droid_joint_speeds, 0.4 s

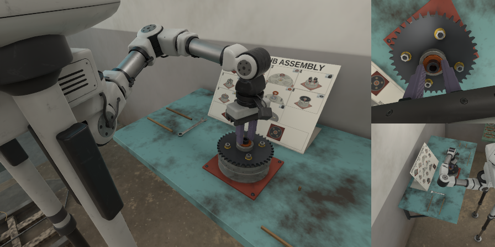R joints -11 107 86 121 74 84 19, 498 -317 118, 1 0 -100, -78 62 0, 29. Torso joints 598. Base. Camera 3 -415 500, 71 44 -55, 47 -88 -9

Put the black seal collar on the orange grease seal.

[-0.01, 0.03, -0.05, -0.02, -0.05, 0.03, 0.01, 0.74, 0.000, 0.000, 0.000, 0.000]
